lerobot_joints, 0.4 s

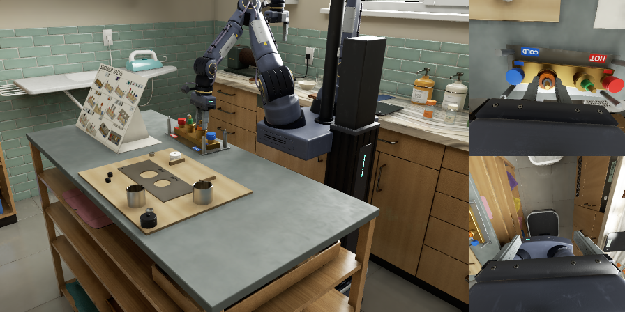R joints -42 10 -3 90 -15 92 39, 348 -80 367, 0 0 -100, 0 -100 0, 110. L joints -32 52 -99 131 60 46 -13, 256 408 81, 1 10 -100, 100 -7 0, 32. Torso joints 561. Base. Camera -947 1272 563, 70 -60 -38, -65 -76 1
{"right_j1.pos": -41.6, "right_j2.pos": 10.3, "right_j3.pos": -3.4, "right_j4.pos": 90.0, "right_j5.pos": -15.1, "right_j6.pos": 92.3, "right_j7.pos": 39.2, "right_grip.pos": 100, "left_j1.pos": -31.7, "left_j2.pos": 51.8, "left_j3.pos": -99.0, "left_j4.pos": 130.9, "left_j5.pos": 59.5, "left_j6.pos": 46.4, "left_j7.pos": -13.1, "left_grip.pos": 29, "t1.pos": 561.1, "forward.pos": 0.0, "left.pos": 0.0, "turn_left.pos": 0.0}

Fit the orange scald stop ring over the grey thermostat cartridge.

{"right_j1.pos": -41.6, "right_j2.pos": 10.3, "right_j3.pos": -3.4, "right_j4.pos": 90.0, "right_j5.pos": -15.1, "right_j6.pos": 92.3, "right_j7.pos": 39.2, "right_grip.pos": 100, "left_j1.pos": -31.7, "left_j2.pos": 51.8, "left_j3.pos": -99.2, "left_j4.pos": 130.9, "left_j5.pos": 59.4, "left_j6.pos": 46.5, "left_j7.pos": -13.1, "left_grip.pos": 39, "t1.pos": 561.0, "forward.pos": 0.1, "left.pos": 0.0, "turn_left.pos": 0.0}
